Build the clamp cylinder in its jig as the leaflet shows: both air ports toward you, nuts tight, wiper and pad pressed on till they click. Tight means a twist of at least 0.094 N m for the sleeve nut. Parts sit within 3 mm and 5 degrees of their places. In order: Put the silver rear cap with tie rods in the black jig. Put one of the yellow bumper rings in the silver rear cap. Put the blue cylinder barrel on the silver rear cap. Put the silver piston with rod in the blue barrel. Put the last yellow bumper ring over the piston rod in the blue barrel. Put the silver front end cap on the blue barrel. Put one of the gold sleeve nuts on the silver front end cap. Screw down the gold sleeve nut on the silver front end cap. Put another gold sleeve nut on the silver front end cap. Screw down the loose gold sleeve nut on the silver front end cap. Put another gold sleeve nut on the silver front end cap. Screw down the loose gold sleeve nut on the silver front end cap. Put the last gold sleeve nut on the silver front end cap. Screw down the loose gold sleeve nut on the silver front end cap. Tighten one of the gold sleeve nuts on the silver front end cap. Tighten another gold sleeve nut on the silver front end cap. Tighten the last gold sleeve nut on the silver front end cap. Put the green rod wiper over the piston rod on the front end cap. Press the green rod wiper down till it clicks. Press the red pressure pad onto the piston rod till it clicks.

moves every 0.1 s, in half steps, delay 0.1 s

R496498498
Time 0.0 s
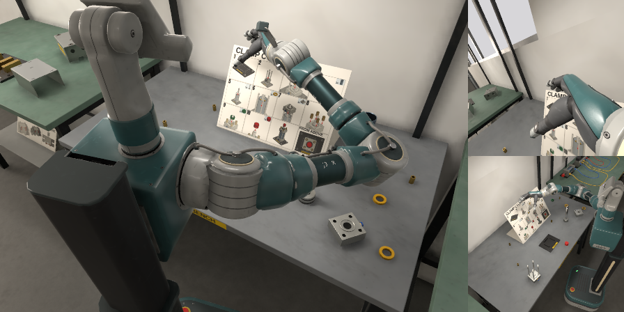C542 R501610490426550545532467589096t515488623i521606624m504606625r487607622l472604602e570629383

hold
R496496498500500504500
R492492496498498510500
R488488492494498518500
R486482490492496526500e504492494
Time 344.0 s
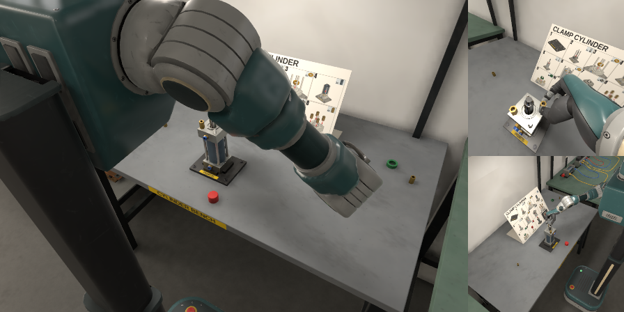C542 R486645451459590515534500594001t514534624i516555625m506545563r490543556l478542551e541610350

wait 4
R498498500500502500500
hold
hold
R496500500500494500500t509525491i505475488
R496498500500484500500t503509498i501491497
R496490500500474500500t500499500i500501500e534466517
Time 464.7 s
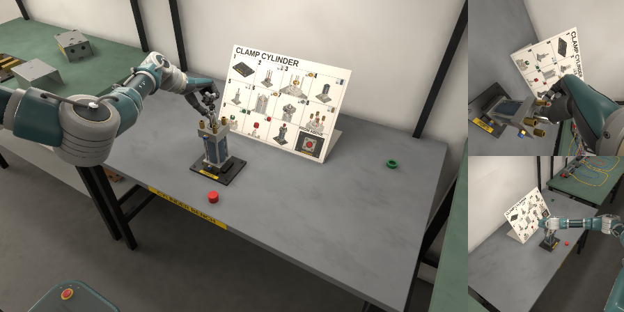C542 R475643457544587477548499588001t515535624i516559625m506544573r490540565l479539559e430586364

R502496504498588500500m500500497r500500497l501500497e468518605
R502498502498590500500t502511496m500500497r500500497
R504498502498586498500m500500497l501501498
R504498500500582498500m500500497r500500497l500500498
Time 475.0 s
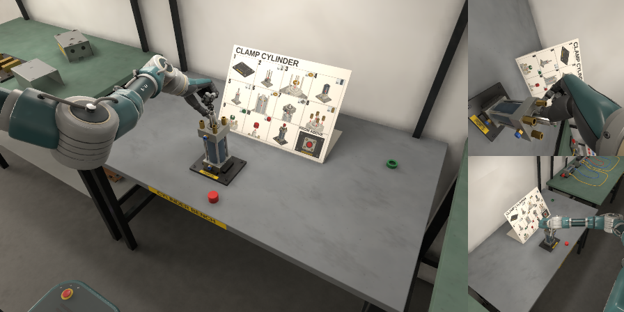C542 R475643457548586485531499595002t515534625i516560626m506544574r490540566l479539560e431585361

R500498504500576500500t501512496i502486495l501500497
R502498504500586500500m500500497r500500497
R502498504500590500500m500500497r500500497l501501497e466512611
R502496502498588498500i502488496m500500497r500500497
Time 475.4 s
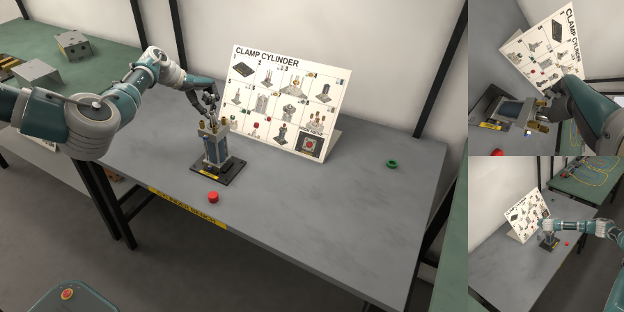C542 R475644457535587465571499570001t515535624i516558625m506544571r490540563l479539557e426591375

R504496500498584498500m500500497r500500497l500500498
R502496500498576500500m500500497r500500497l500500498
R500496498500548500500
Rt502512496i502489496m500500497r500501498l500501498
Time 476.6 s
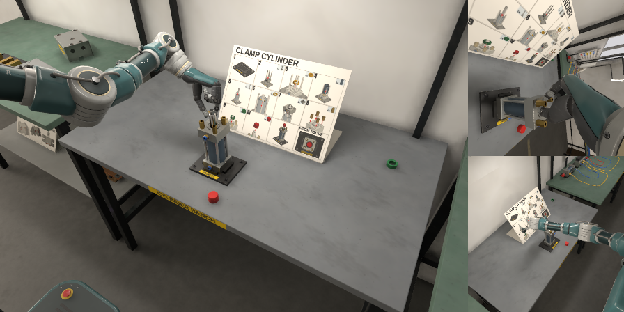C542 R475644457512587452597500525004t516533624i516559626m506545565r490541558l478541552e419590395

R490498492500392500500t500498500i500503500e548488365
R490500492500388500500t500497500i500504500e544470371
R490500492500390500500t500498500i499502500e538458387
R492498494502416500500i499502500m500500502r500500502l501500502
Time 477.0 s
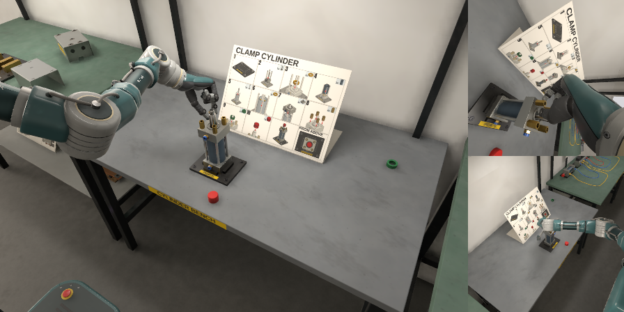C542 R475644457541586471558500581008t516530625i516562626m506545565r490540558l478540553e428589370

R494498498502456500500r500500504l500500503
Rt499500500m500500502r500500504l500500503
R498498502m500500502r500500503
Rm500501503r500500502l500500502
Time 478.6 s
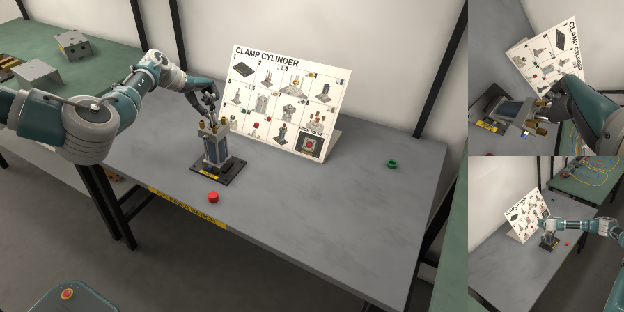C542 R475644457537587468566499575001t515535624i516558626m507544571r490540563l479539557e426590373

R502496502498590498500i502488496m500500497r500500497l501501498
R504496502498586498500m500500497r500500497l500500498e464490617
R504496500498580500500
R502496498500562500500m500500497r500500497l500500498
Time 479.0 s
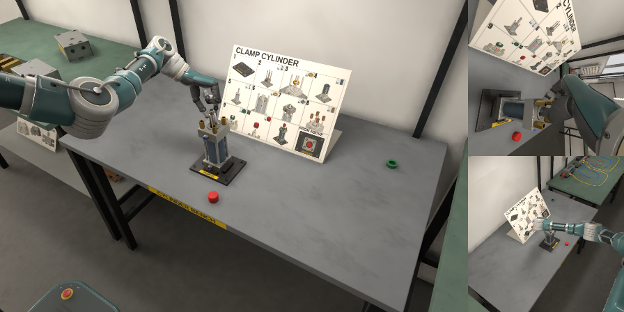C542 R475644457512587452597500525001t515534624i516557625m507544568r491540560l479539554e419590395

R498496498500532498500
Ri502489496m500500497r500501498l500501498
hold
Rm500501498l500501499
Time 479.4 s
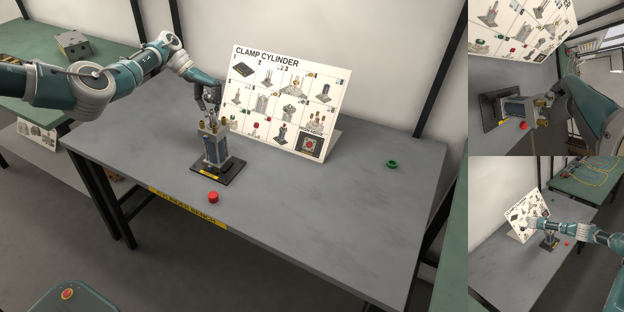C542 R475644457505587451599500511001t515534624i516557626m507544565r491540558l479540552e417588400

R496498498500498500500t501509497i501492497
R494498498500486500500t500503499i500497499m500500501
R494498498500470500500t500499500i500501500l500499500
R492498498500444500500t500498500i500501500
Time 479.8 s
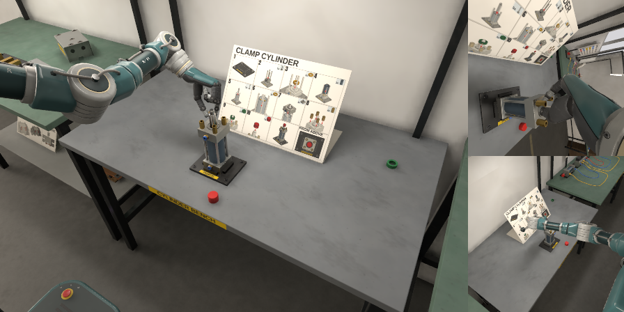C542 R475644457509587451599500517003t515534624i516558626m507545564r491540557l478541552e417589399

R490498496500420500500t500498500i500501500
R490500494498398500500t500498500i500502500e544498371
R490500492500386500500t500497500i500503500e546478367
R490500492500388500500t500498500e542462377
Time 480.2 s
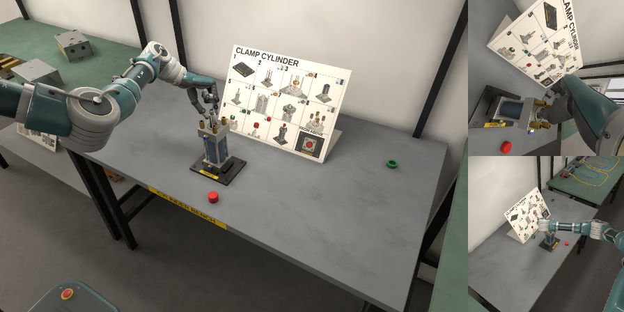C542 R475644457535586463573500568006t515531624i516561626m507544565r491541557l478540552e424591379

R490498492500400500500r500500501l500500501
R492498496502436500500i499502500m500500502r500500502
Rl500500503
R498498502502494502500t499500500m500500502r500500502l501500502
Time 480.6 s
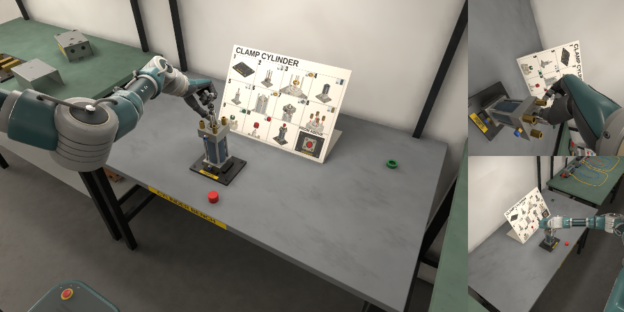C542 R475643457550586488524499597009t516530624i515563626m507544566r491540559l478540553e431584360

Rm500500502r500500502
R498498498m500499503l500500502
Rm500499504r500500504l500499503
R496498498500502500500t500504500i501493499m499500506r499500505l500499505
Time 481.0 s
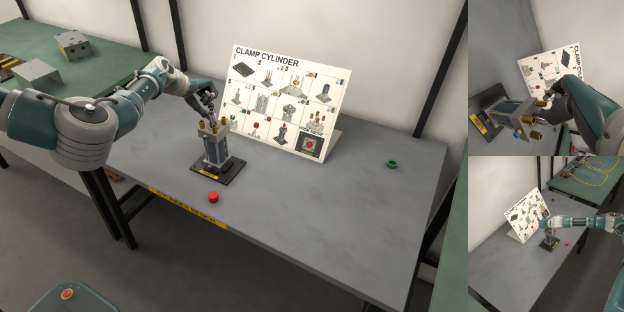C542 R475643457549586489523499597009t515530624i515564626m507543570r491540562l478539556e431584359

R496498500500504500500
R496498502500508500500t500504500i501494500
R498498500500514500500t500504500i500501500r500500501
R498498500500528500500t500499500i500499500
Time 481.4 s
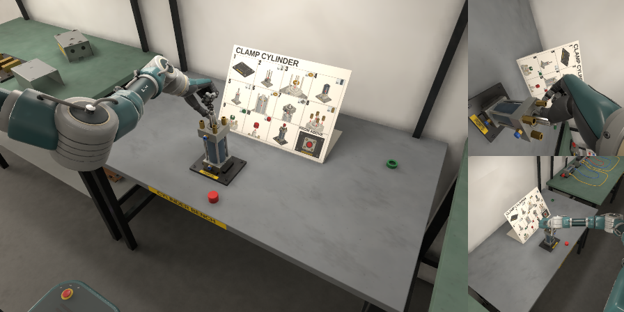C542 R475643457549586487527499596003t515533624i516559626m506544574r490540566l478539560e431584360

R498500502500550500500t500503499i500494498m500500499l501500499
R500500506500568500500t500507498i501489497m500500497r500500497l501500497
R502498506498582498500t501510497i502487496
R502498504498588498500m500500497r500500497l501500497
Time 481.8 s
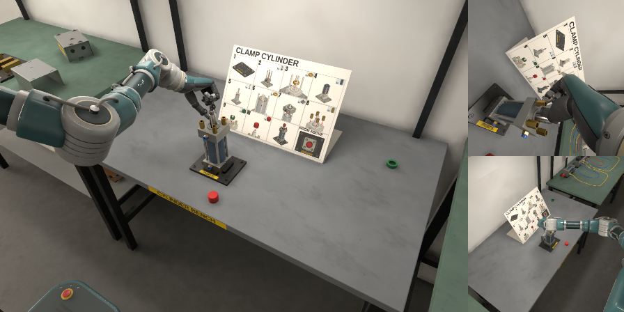C542 R475644457537587468566499575002t515534624i516558625m506544572r490540564l479539558e426591373

R502498502500590500500t501511496m500500497r500500497l501500497
R504498500500586500500m500500497e464490615
R504498500498582500500m500500497r500500497l500500498
R500496498498562498500m500500497r500501497l500500498
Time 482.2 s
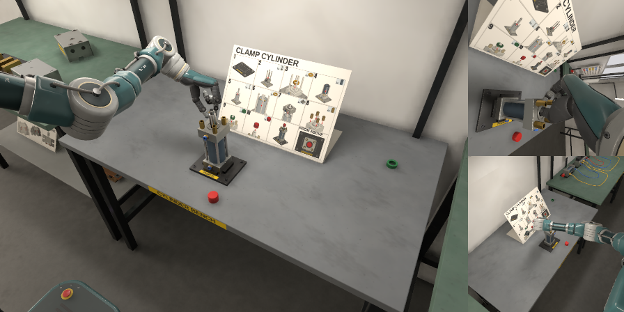C542 R475644457512587452597501525001t515534624i516557625m506544569r490540561l479539555e419590395

R498496498500532498500
Rm500500497r500501498l500501498
R496496496500500500500
Rm500500497r500501498
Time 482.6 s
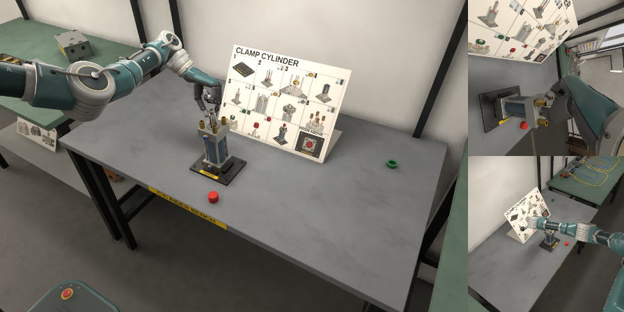C542 R475644457505587451599500511001t516535624i516558625m506544565r490541558l479540552e417588400

R496498498498498500500t500508498i501492497
R494498500500486500500t500503499i500497499m500500501r500500501
R494498498500470500500t500499500i500501500
R492498496500442500500t500499500i500501500
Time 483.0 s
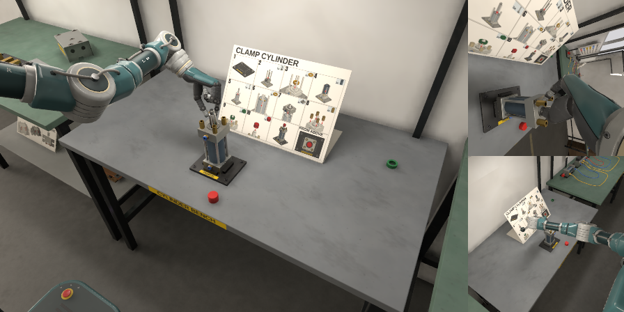C542 R475644457510587452598500520003t516534624i516559626m506544565r490541558l479540552e418590396

R490498496500418500500t500498500i500501500
R490500494500398500500t500498500i500502500e546500369
R490500494500388500500t500497500i500502500e548478365
R490500492500388500500t500499500
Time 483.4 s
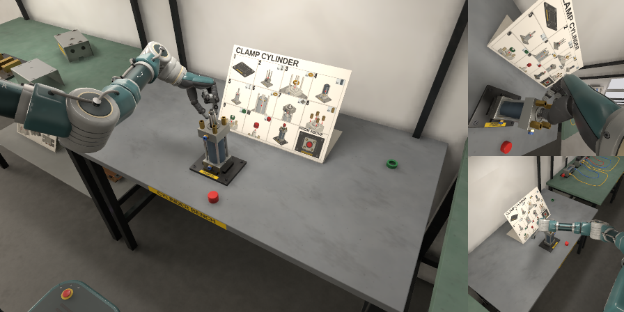C542 R475644457534586463573500568006t516532624i516561626m506545566r490541558l479540552e424592379

R490498494502400500500t500501500
R494496496502436500500t500501500
R496496498502472500500
Ri500502500m500500501r500499501l500500502
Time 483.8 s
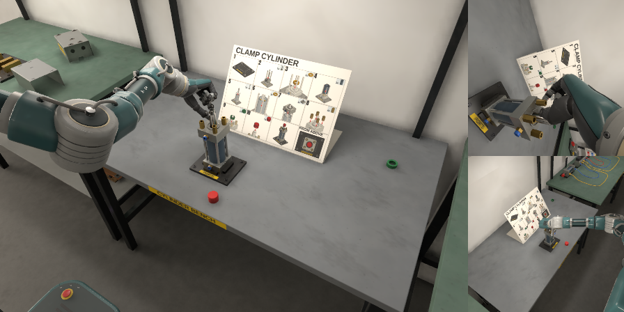C542 R475643457550586488524499597007t516532624i516562626m506545566r490541558l479540552e431585359

Rt499499500m500499503r500499503l500499503
Rm500499505r500499504
R498498498500502500500t499503501i500494500m500499507r500500507l500499506
R498498500500504500500
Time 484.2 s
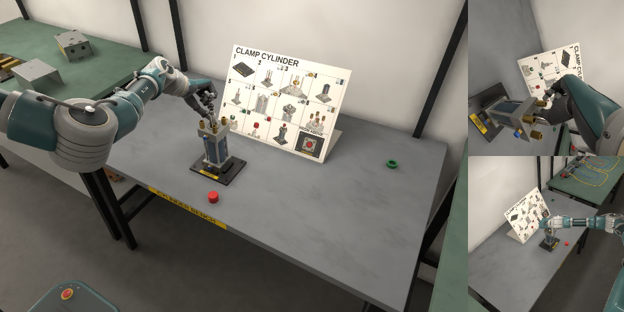C542 R475643457550586489523499597008t515531624i516564626m506543570r491540562l478539555e431584359

R498498502500508500500t500504500i500493499
R498498502500514500500t500506500i500498499
R498498502500530500500t501503499i501495499
R498498502500550500500t501507498i501491498m500500499r500500498l501501499
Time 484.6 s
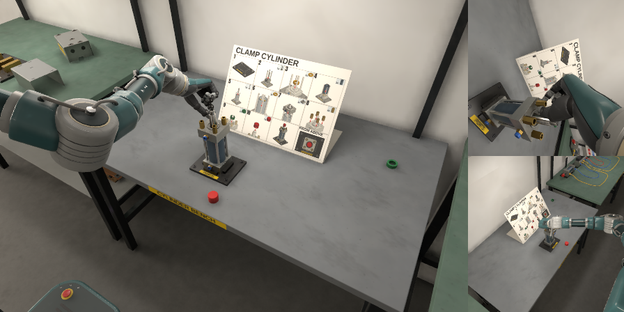C542 R475643457547586483534499594002t515534625i516559626m506543574r490540566l478539560e430586362

R500500504500568500500t501511496i502487496m500500497r500500497l501501497
R502498504500580500500t501512496i502486495e473524590
R502498504500588500500m500500497r500500497l501500497
R504498502500590498500m500500497r500500497
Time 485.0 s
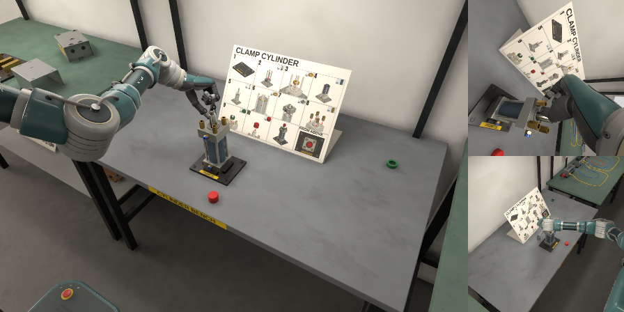C542 R475644457535587465571500570001t515535624i516558626m506543571r491540564l479540557e426591373

R504498502498586498500i502488496m500500497l500500498
R504498500498582500500t502512496m500500497r499500497l500500498
R500496498498562500500
R498496498500532500500i502489496m500500497r500501497l500501498
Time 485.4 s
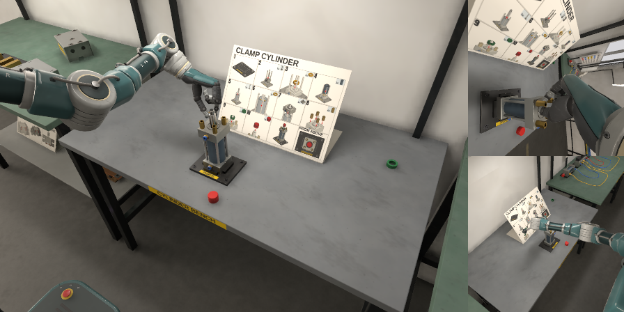C542 R475644457508587452598501519001t514534624i516557626m506544568r490540560l479540554e418591395

hold
R496498498500500498500m500500497r500501498l500501498
hold
hold
